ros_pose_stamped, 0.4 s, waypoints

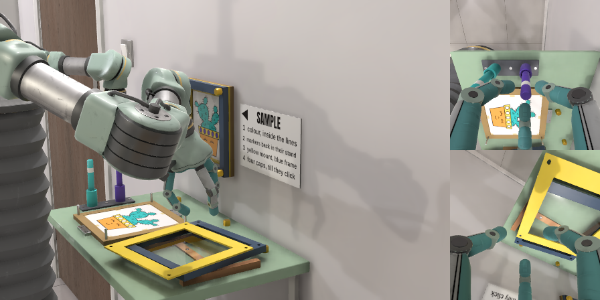R 444 -269 156, 31 0 -95, 0 100 0, 58, tips 0 -37 146, 32 19 147, -32 19 147. L 478 291 133, -1 0 -100, 86 50 -1, 33, tips 0 25 146, 22 -12 146, -21 -12 146. Base. Camera -121 -1350 545, 48 85 -23, 87 -50 -1
right_pose: {position: {x: 0.4442, y: -0.2692, z: 0.1562}, orientation: {x: -0.002, y: 0.988, z: 0.000, w: 0.158}}
right_gripper: {position: 0.0581}
right_thumb: {thumb_x: 0.0000, thumb_y: -0.0372, thumb_z: 0.1463}
right_index: {index_x: 0.0320, index_y: 0.0186, index_z: 0.1465}
right_middle: {middle_x: -0.0320, middle_y: 0.0185, middle_z: 0.1465}
left_pose: {position: {x: 0.4785, y: 0.2912, z: 0.1329}, orientation: {x: -0.498, y: -0.867, z: 0.002, w: 0.003}}
left_gripper: {position: 0.0332}
left_thumb: {thumb_x: 0.0000, thumb_y: 0.0246, thumb_z: 0.1465}
left_index: {index_x: 0.0218, index_y: -0.0123, index_z: 0.1463}
left_middle: {middle_x: -0.0209, middle_y: -0.0122, middle_z: 0.1461}
base: {forward: 0.0000, left: 0.0000, turn_left: 0.000}

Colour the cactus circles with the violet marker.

right_pose: {position: {x: 0.4440, y: -0.2691, z: 0.1565}, orientation: {x: -0.002, y: 0.987, z: 0.000, w: 0.158}}
right_thumb: {thumb_x: 0.0000, thumb_y: -0.0379, thumb_z: 0.1464}
right_index: {index_x: 0.0320, index_y: 0.0181, index_z: 0.1466}
right_middle: {middle_x: -0.0320, middle_y: 0.0181, middle_z: 0.1467}
left_pose: {position: {x: 0.4793, y: 0.2903, z: 0.0686}, orientation: {x: -0.497, y: -0.868, z: 0.000, w: 0.000}}
left_gripper: {position: 0.0333}
left_thumb: {thumb_x: 0.0000, thumb_y: 0.0242, thumb_z: 0.1465}
left_index: {index_x: 0.0215, index_y: -0.0119, index_z: 0.1465}
left_middle: {middle_x: -0.0204, middle_y: -0.0118, middle_z: 0.1460}
base: {forward: 0.0000, left: -0.0001, turn_left: 0.000}
